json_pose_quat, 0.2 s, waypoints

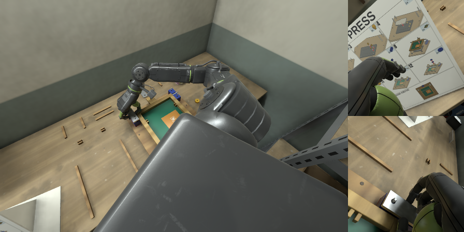R 413 -233 856, 0 2 -100, 33 94 2, 15, tips 17 26 107, 17 66 108, 6 45 63, -10 42 56, -22 41 51. L 331 357 969, -1 -1 -100, -91 42 0, 96, tips 15 12 123, 21 -106 124, 4 -106 125, -13 -107 122, -28 -104 102. Base. Head -57 57. Camera 59 -58 1383, 29 -45 -84, -84 -54 0
{"right": {"position": [0.413, -0.233, 0.856], "rotation": [0.004, -0.167, -0.986, -0.009], "gripper": 0.015, "thumb": [0.017, 0.026, 0.107], "index": [0.017, 0.066, 0.108], "middle": [0.006, 0.045, 0.063], "ring": [-0.010, 0.042, 0.056], "little": [-0.022, 0.041, 0.051]}, "left": {"position": [0.331, 0.357, 0.969], "rotation": [0.004, 0.539, -0.843, 0.001], "gripper": 0.096, "thumb": [0.015, 0.012, 0.123], "index": [0.021, -0.106, 0.124], "middle": [0.004, -0.106, 0.125], "ring": [-0.013, -0.107, 0.122], "little": [-0.028, -0.104, 0.102]}, "base": [0.000, 0.000, 0.000], "head": [-0.999, 1.001]}

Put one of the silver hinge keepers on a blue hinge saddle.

{"right": {"position": [0.413, -0.232, 0.854], "gripper": 0.001, "thumb": [0.016, 0.033, 0.103], "index": [0.020, 0.056, 0.104], "middle": [0.006, 0.044, 0.063], "ring": [-0.010, 0.043, 0.056], "little": [-0.021, 0.041, 0.051]}, "head": [-0.999, 0.999]}
